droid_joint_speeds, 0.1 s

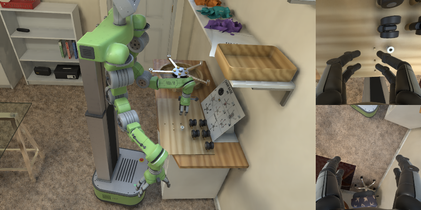R joints 52 -21 78 53 124 142 41, 326 -512 974, 0 0 -100, 86 52 0, 126, tips 18 -74 147, 18 74 147, -18 74 147, -18 -74 147. L joints -7 -26 59 72 130 134 -126, 430 155 897, 0 1 -100, 12 -99 -1, 37, tips 19 27 146, 18 -26 146, -18 -26 147, -18 26 147. Torso joints 787. Base. Camera 368 -1068 1978, -8 75 -65, 98 16 7

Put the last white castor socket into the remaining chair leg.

[0.00, 0.00, 0.00, 0.00, 0.00, 0.00, 0.00, 0.00, 0.000, 0.000, 0.000, 0.000, 0.000, 0.000, 0.000, 0.000, 0.000, 0.000, 0.000, 0.000, -0.57, 0.21, -0.21, -0.14, 0.17, -0.25, 0.01, 0.70, 0.000, 0.000, 0.000, 0.000, 0.000, 0.000, 0.000, 0.000, 0.000, 0.000, 0.000, 0.000, 0.000, 0.000, 0.000, 0.00]
